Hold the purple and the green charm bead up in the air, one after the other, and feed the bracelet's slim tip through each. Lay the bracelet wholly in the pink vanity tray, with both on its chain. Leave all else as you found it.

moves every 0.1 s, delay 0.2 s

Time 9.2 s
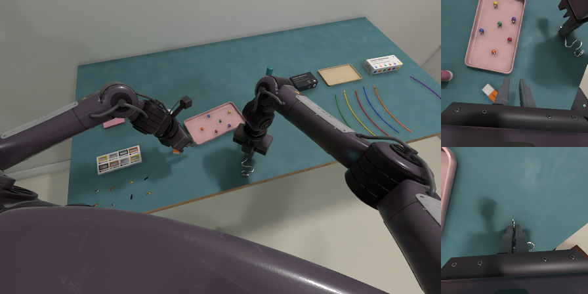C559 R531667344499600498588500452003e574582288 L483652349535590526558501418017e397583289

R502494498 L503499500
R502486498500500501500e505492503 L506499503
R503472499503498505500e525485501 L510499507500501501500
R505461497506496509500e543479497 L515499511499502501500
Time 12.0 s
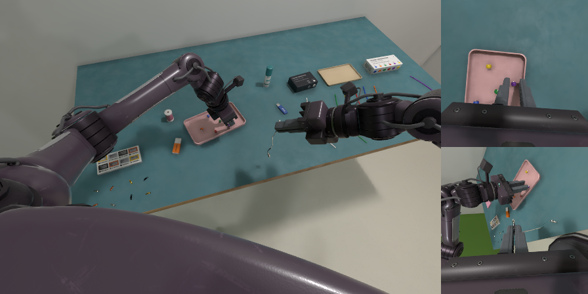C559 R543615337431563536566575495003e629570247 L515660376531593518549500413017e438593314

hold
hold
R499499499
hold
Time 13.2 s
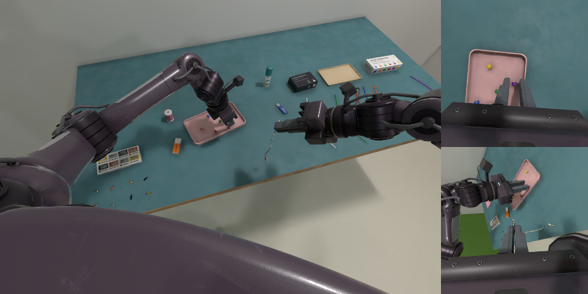C559 R542615337431563536566575495003e629570247 L515660377531593518549500413017e438593314

hold
hold
hold
hold
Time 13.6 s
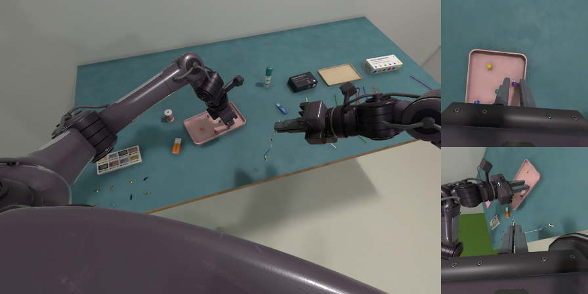C559 R542615337431563536566575495003e629570247 L515660376531593518549500413017e438593314

hold
hold
hold
hold
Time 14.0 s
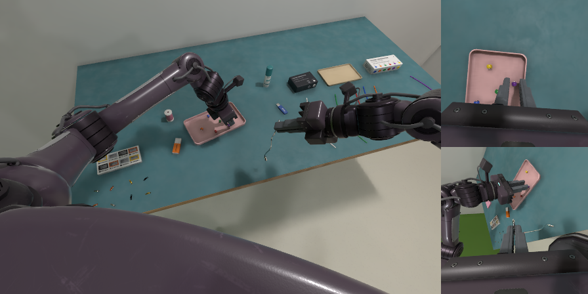C559 R542615337431563536566575495003e629570247 L515660376531593518549500413017e438593314

hold
L500500499
L500502500500499500500
L501504500
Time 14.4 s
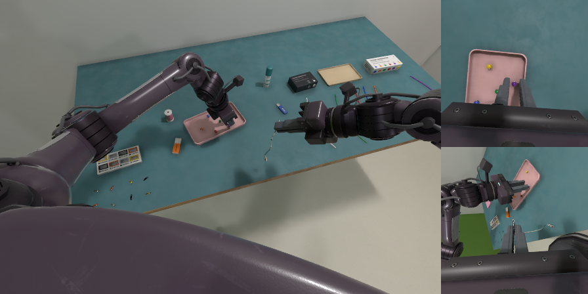C559 R542615337431563536566575495003e629570247 L515660377531593518549500413017e438593314

L501505500500498499500
L500504500
L499503500
L500503499
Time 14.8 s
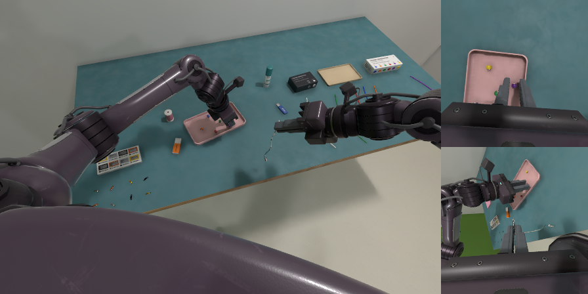C559 R542615337431563536566575495003e628570247 L515662377531593518551500414017e438594314

L500504498
L500504498
L500504498
L499503499
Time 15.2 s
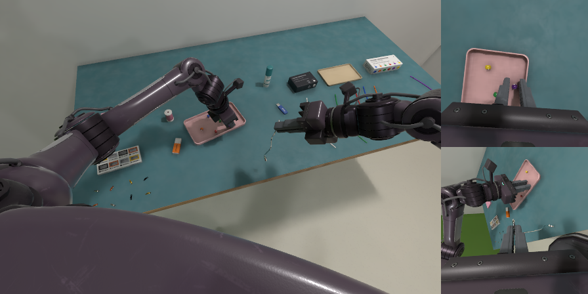C559 R542615337431563536566575495003e629570247 L516663377531593518551500414017e438594313

L499503499
hold
hold
L499499499500500500492
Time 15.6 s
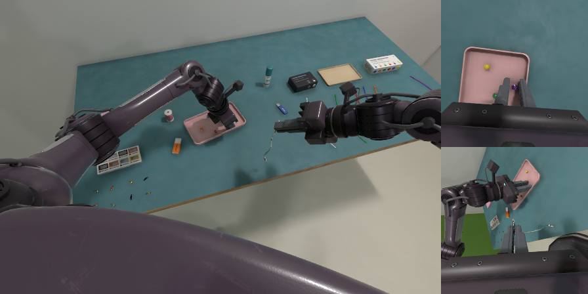C559 R542615337431563536566575495003e629570247 L516665377531593518551500414017e439594313

hold
hold
L500499499
hold
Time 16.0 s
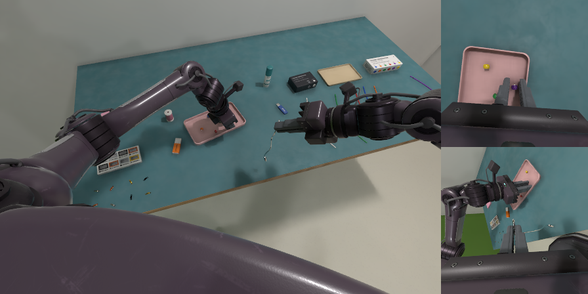C559 R542615337431563536566575495003e629570247 L516666377531593518551500414017e439594313

hold
hold
hold
L499493499
L500485499
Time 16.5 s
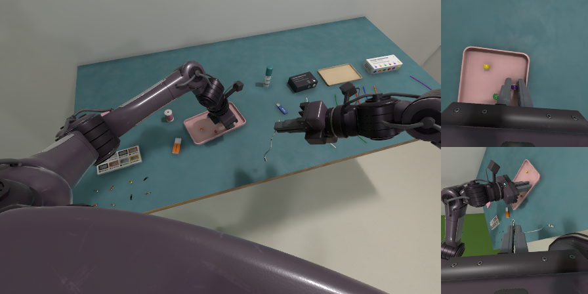C559 R542615337431563536566575495003e629570247 L516666377531593518551500414011e439594313

L504477496499497497500
L509472491498495493500
L514471487496492489500e497506494
L517472486495490487500
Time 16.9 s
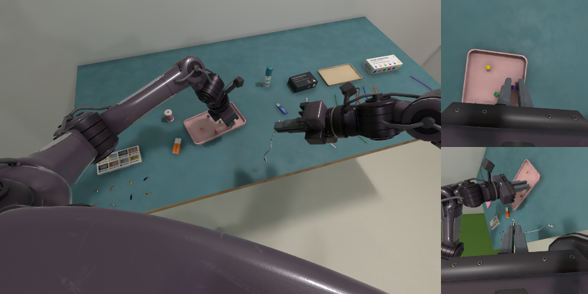C559 R542615337431563536566575495003e629570247 L516660376532593518553498415011e438594313

L518472485495489486500
L518471485496489486500
L518471485496489486500
L518471486495490486500
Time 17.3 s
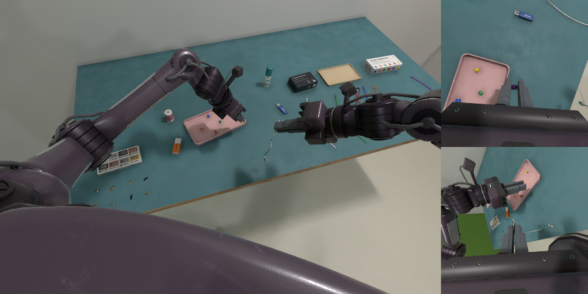C559 R542615337431563536566575495003e629570247 L523649372545588518561485422011e435597310

L518471485494491486500
L518471485493491486500
L517471485493491486500
L517471485492492486500e506511490
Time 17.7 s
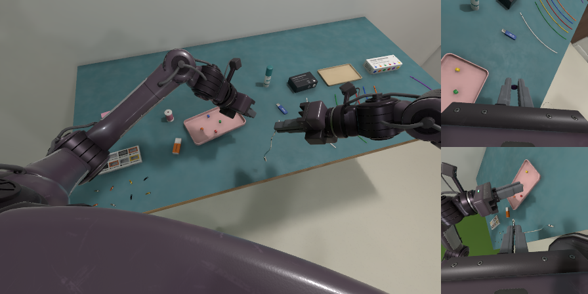C559 R542615337431563536566575495003e629570248 L532635365561577521568463437011e433600305

L518470484492492486500
L518471485492492486500
L517472485492493486500
L515474486493493487500
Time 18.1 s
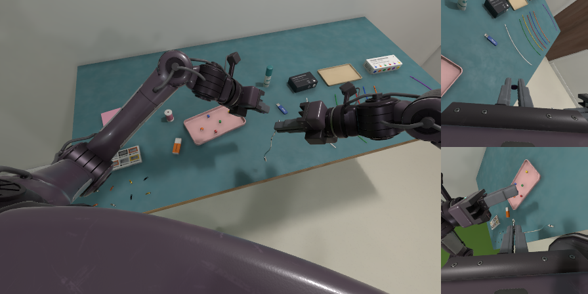C559 R542615337431563536566575495003e629570248 L540622358573565521565442451011e434605301

L509483484495495491500
L504494482498497494500
L500501483
L498504485
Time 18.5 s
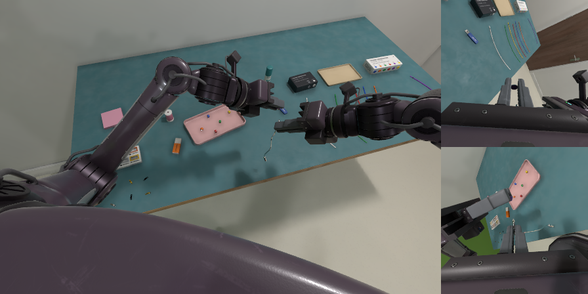C559 R542615337431563536566575495003e628570248 L546612353581554523558427464011e436609296

L499503491
hold
hold
hold
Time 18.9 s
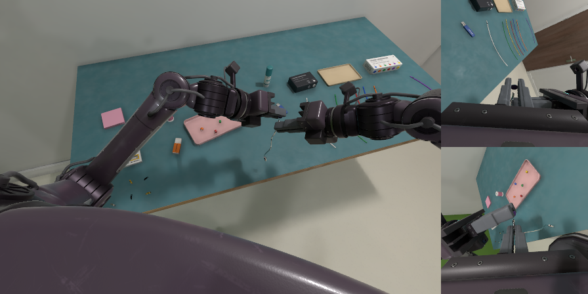C559 R542615337431563536566575495003e629570248 L546613347583551524556425465011e434611291

L499499499
hold
hold
R500499500 L499499499
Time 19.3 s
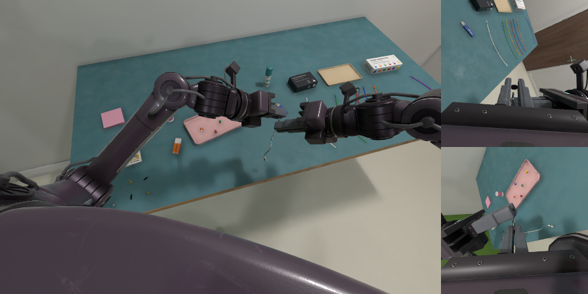C559 R542615337431563536566575495003e628570248 L546613346583551524556425465011e434611291

R501499502
R502499503
R501498504
R501498504
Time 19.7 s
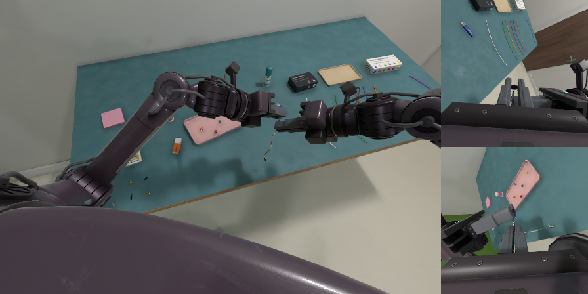C559 R543615338431563536566575495003e628570248 L546613346583551524556425465011e434611291

R501498505
R501499503
R500499501
hold
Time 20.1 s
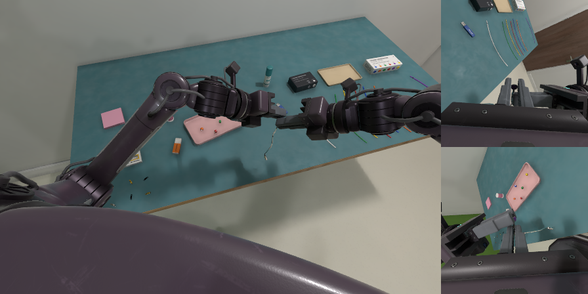C559 R543614340431563536566575496003e628570249 L546613346583551524556425465012e434611291

hold
hold
hold
hold
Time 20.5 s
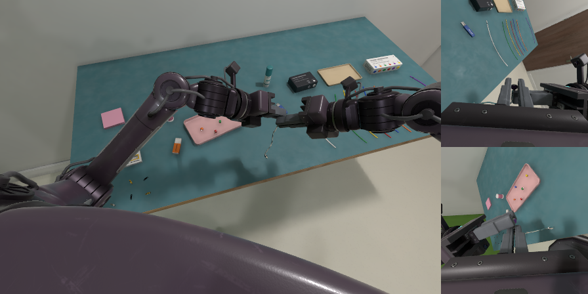C559 R544614341431563536566575496003e628570250 L546613346583551524556425465012e434611291

L499499499499500500507
hold
hold
hold
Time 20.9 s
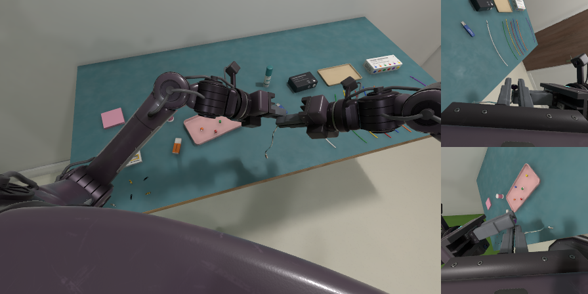C559 R544614341431563536566575496003e628570250 L546613346583551524556425465012e434611291

hold
hold
L500500499500501500500
L501500500498504502500
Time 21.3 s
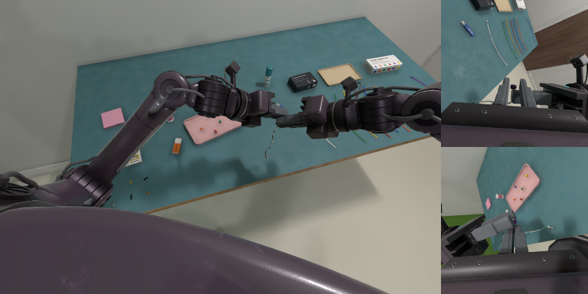C559 R544614341431563536566575495003e628570250 L546613346583551523556425466019e434611291

L501499501495507503500
L501499502493510504500
L502500502492511505500e512479533
L502500502491512506500e510474535
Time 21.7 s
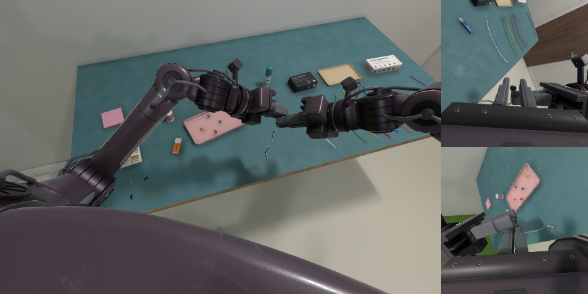C559 R544614341431563536566575495003e628570250 L547613347582553519556425465019e436609296

L500499502492511505500e509474531
L499498501494508504500
L499499500496505503500e507484516
L500499499498503501500
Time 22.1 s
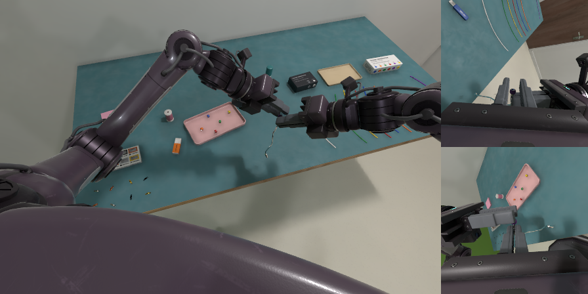C559 R544614341431563536566575495003e628570250 L548613348579561496556425465019e440599309

L499499499
L499499498500500500500
L499499499500500500490
hold
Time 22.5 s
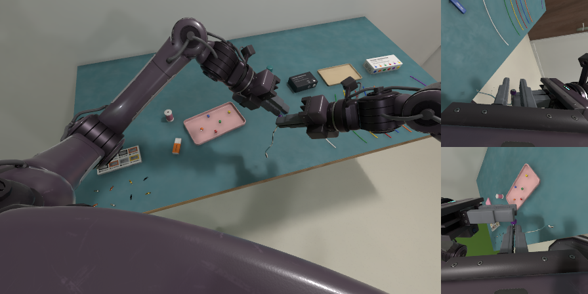C559 R544614341431563536566575495003e628570250 L548613348577563489556425465019e441595313

hold
hold
hold
hold
